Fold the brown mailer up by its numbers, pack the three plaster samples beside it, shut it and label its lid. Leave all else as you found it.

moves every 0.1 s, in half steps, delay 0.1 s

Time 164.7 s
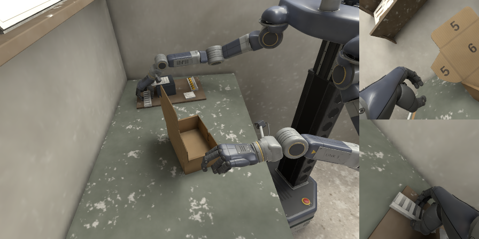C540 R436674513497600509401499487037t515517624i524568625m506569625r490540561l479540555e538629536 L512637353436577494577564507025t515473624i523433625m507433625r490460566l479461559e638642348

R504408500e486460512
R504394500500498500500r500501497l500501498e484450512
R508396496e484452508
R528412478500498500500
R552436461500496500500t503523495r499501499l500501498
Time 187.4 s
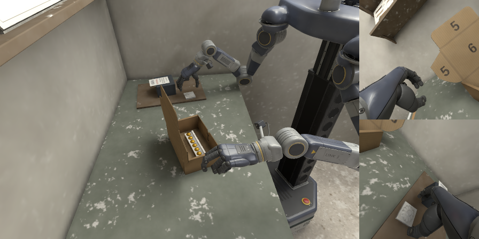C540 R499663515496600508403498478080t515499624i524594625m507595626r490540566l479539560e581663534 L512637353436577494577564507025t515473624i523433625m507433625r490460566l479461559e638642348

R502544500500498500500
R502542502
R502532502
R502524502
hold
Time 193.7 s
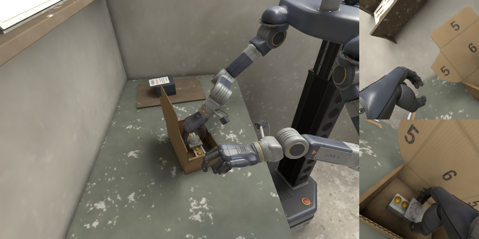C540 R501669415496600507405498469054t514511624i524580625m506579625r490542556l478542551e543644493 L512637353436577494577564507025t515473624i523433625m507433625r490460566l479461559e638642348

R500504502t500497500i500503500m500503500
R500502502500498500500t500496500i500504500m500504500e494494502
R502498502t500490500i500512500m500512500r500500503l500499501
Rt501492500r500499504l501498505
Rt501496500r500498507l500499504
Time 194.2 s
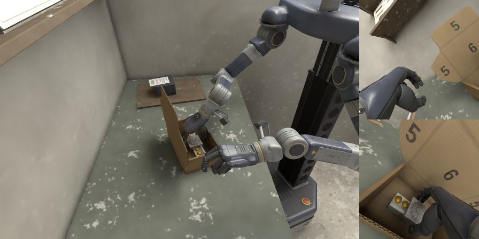C540 R501670415496600508405498468072t514502625i524590626m507589626r490542558l478541552e542643494 L512637353436577494577564507025t515473624i523433625m507433625r490460566l479461559e638642348

Rr500500504l500499503
R502496502r500501503l500500502
R502482502r500500502
R502464502r500500502l501500502
R500436502
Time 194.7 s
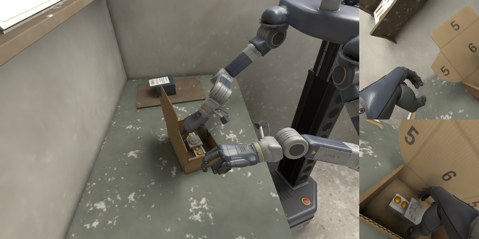C540 R501667415496600508405498468078t515500625i524593625m507593625r490541564l478540557e542643494 L512637353436577494577564507025t515473624i523433625m507433625r490460566l479461559e638642348

R500414506t500504500i500495500m500496500r500499502l501499502
R498414528494502498500t500511500i500488500m500488500
R497428554486502498500t500511500i500488500m500488500 L500496504502500498500t500498500i500503500m500504500
R493448580480502496500t500511500i500488500m500488500l500500501e499512564 L496490506514498492500t501496500i500501500m500502500
R491464596478502494500t500510500i500488500m500488500e511526578 L492484508526498488500t502484496i499507498m499508497r500500498l500500498
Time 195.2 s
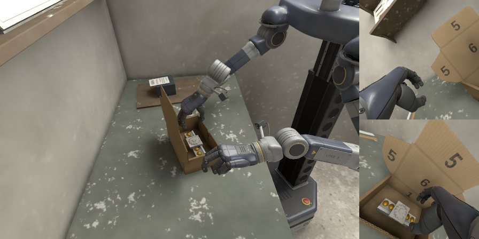C540 R500647422497600501405497469056t515511625i524581625m507582625r490540566l479539559e538638495 L512637353438578496578563509022t515472624i523435625m507435625r490460566l479461559e637642348

R487472602476502494500t500510500i500488500m500488500e523534578 L490482508530498486500t500499500i500501500m500501500r500500501l501500500
R485472598476504494500t500509500i500488500m500488500e529532572 L488482508532496484500t501489497i500507499m500507498r500500499l500500499
R479470594472504494500t500510500i500495500m500494500e531528562 L488482508534496484500t499506502i501499501m500498501r500500501l500500501
R469468588470504494500t500507500i500498500e529522552 L490482506534498484500t500495499i500502499m500503499r500500499l500500499
R457468574468504494500t500505499i499496499m500496499r500500499l500500499e520512540 L490482506532498484500t499507502i501497501m500496502r500500501l500500501
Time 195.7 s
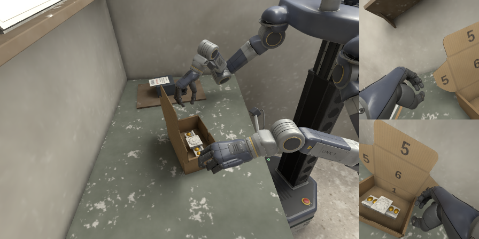C540 R495639448502597476404495473026t515525625i524566625m507566626r490540566l478539560e544646515 L509633356449584519585545528010t516464623i523439625m506439624r490460565l479461559e630634343

R447466559468502494500t500503500i500497500m500498500r501500500l501500500 L490482508532496484500
R437468545466504492500t500505499i500498500m500497499r500500499 L488486508532496484500
R432468537466504492500t501513497i499495499m499495498r500500498l500501498 L486486506532498484500t500503501
R428472529466504494500t500501500i500501500m499500500r499500500l500501500 L484486508532498484500
R430476519468504494500t499497501i500501500m500502501r500500501l500500501 L480488512530496486500
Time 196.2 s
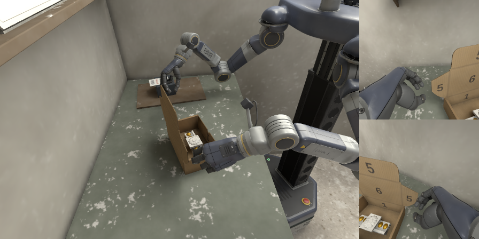C540 R479630460507585447403494477010t516536623i523561625m506560624r490540565l479539558e546647522 L506629358462581544589521540017t515469624i524437625m506437625r490460566l478461560e621627340

R444490491478504496500 L466498520522498490500
R460504466490502500500 L458506524514498494500
R480508470 L472506516508498496500
hold
L502498502
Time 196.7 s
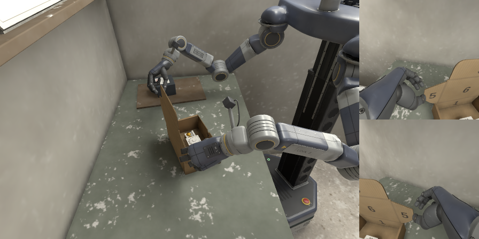C540 R466629456508577436402493480017t515531624i523563625m506563625r490540566l479539560e543644519 L498629363467576556590507544018t515470624i524437625m506437625r490460566l478461560e611624342

hold
hold
hold
R500502498
L502500500
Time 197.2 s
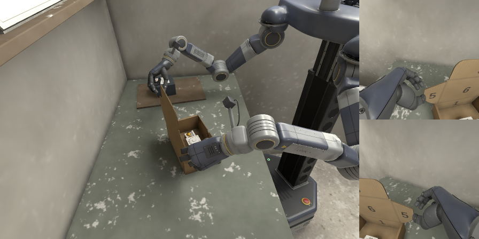C540 R467629456507577436402493480017t515531624i523563625m506563625r490540566l479539560e543644519 L498629363467576556590507544018t515470624i524437625m506437625r490460566l478461560e611624342

hold
hold
hold
Re498494514
Re496486532
Re495480544
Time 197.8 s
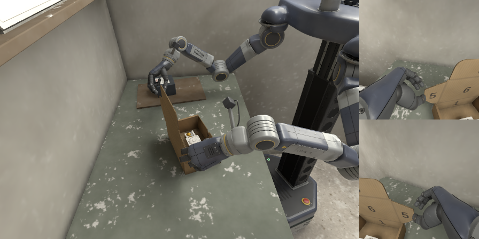C540 R467629456507577436402493480017t515531624i523563625m506563625r490540566l479539560e543644520 L498629363467576556590507544018t515470624i524437625m506437625r490460566l478461560e611624342

Re495476546
Re497472546
Re497468544
Re496466542
Re496474530
